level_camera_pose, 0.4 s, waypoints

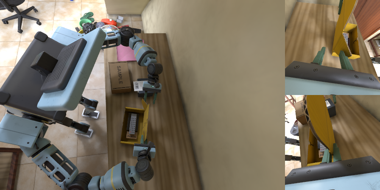R 116 874 83, 7 67 74, 100 -1 -8, 7. L 153 867 305, -6 67 -74, -99 4 11, 46. Base. Camera 1022, 11 92 37, 99 -12 0
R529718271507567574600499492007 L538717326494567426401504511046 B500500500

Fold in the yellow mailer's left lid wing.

R529720270509568573599499489001 L532717317494567426400500509046
